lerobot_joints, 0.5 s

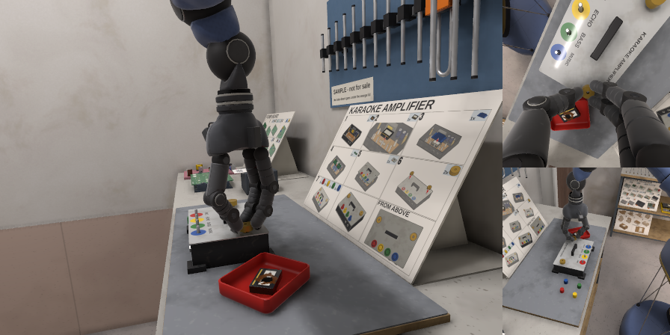R joints 127 36 -114 122 -74 25 159, 631 -151 86, 0 1 -100, 97 24 0, 9, tips 0 -17 176, 15 15 178, -15 15 178. Torso joints 450. Base. Camera 419 -614 252, 45 88 -16, 88 -46 -7
{"j1.pos": 127.3, "j2.pos": 36.4, "j3.pos": -113.9, "j4.pos": 122.1, "j5.pos": -73.6, "j6.pos": 24.6, "j7.pos": 159.0, "grip.pos": 6, "thumb_x.pos": 0.0, "thumb_y.pos": -16.7, "thumb_z.pos": 175.8, "index_x.pos": 15.2, "index_y.pos": 15.0, "index_z.pos": 178.2, "middle_x.pos": -15.2, "middle_y.pos": 15.4, "middle_z.pos": 177.5, "t1.pos": 450.2, "forward.pos": 0.0, "left.pos": 0.0, "turn_left.pos": 0.0}

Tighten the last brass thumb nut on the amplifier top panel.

{"j1.pos": 127.4, "j2.pos": 36.4, "j3.pos": -114.0, "j4.pos": 122.3, "j5.pos": -73.4, "j6.pos": 24.5, "j7.pos": 163.5, "grip.pos": 10, "thumb_x.pos": 0.0, "thumb_y.pos": -19.7, "thumb_z.pos": 175.8, "index_x.pos": 15.2, "index_y.pos": 18.4, "index_z.pos": 178.4, "middle_x.pos": -15.2, "middle_y.pos": 18.8, "middle_z.pos": 177.7, "t1.pos": 451.0, "forward.pos": 0.0, "left.pos": 0.1, "turn_left.pos": 0.0}
